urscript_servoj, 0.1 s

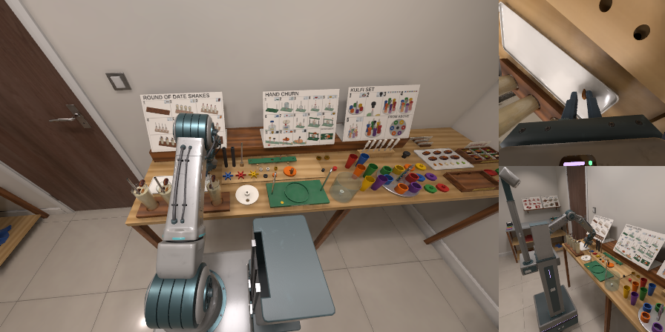R joints 95 56 6 82 18 62 -48, 123 -530 24, 36 30 -88, -73 -51 -47, 16. Torso joints 524. Base. Head -95 47. Camera -83 70 736, -6 -69 -73, -100 8 0
servoj([1.6614, 0.9763, 0.0973, 1.4368, 0.3168, 1.0831, -0.8408])
rq_move(217)
set_torso([0.524])
set_base([0.000, 0.000, 0.0000])
set_head([-1.6536, 0.8120])

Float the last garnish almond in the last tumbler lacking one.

servoj([1.6424, 0.9433, 0.0819, 1.4567, 0.3040, 1.0688, -0.8217])
rq_move(208)
set_base([0.000, 0.000, 0.0001])
set_head([-1.6510, 0.8116])
